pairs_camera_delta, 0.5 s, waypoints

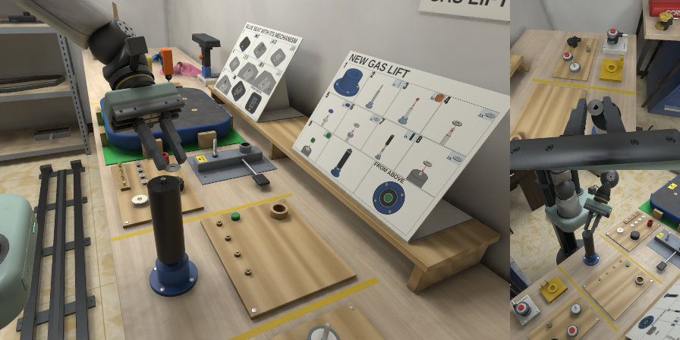R -132 -18 505, 47 87 -17, -76 30 -57, 23. Camera 1257, 4 -86 -50

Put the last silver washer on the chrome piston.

position x=-15 y=+11 z=-1 rotation rx=-0.1 ry=+0.1 rz=+0.2 grip=-3
